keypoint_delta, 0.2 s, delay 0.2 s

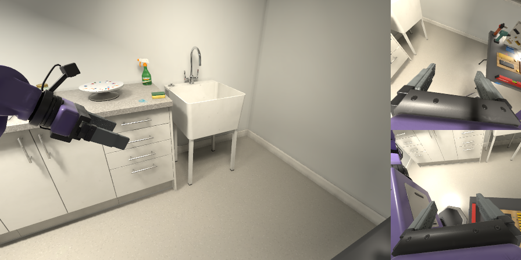R 197 248 46, -50 68 54, 77 6 64, 94. L -190 219 391, 65 62 44, 58 -4 -81, 94. Base. Head 26 28. Camera 601, 0 47 88, 100 0 0

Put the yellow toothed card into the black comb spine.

R500500500 L500500500 B500500357
